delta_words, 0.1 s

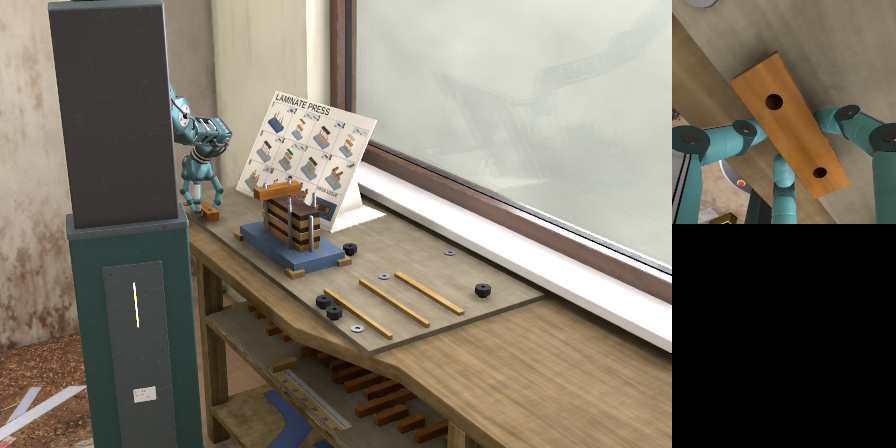R -384 886 2339, -1 100 1, 87 1 -50, 36, tips 0 -22 151, 31 18 153, -19 11 151. Base. Camera 926, 0 37 93, 100 0 0

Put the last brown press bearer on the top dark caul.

R right 1 up 18 tipaway 0 close 15t500509497i481489493m508495496 B500500500
